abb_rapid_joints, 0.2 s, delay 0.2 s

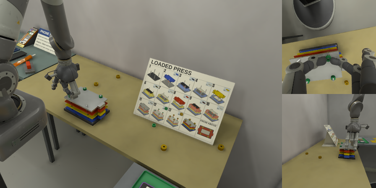R joints -3 33 11 130 -26 22 -44, 447 89 110, 0 -1 -100, 35 94 -1, 9, tips 0 -19 159, 30 108 170, 0 13 161, -30 95 176. Torso joints 856. Base. Camera -243 -576 794, 75 31 -58, 43 -90 7
MoveAbsJ [-3.5,32.7,10.8,129.8,-25.8,22.4,-43.7], vmax, fine, tool0;
g_MoveTo 9.4;
Set_thumb [0.0,-19.3,158.7];
Set_index [30.3,108.4,170.0];
Set_middle [0.0,13.4,160.6];
Set_ring [-30.3,95.4,176.2];
Set_torso [855.8];
Set_base [0.0,0.0,0.0];

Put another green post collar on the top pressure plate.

MoveAbsJ [-4.1,33.6,10.2,129.7,-25.9,21.3,-43.0], vmax, fine, tool0;
g_MoveTo 0.0;
Set_thumb [0.0,-9.5,153.3];
Set_index [30.3,108.7,170.2];
Set_middle [0.0,-1.6,152.4];
Set_ring [-30.3,95.3,176.3];
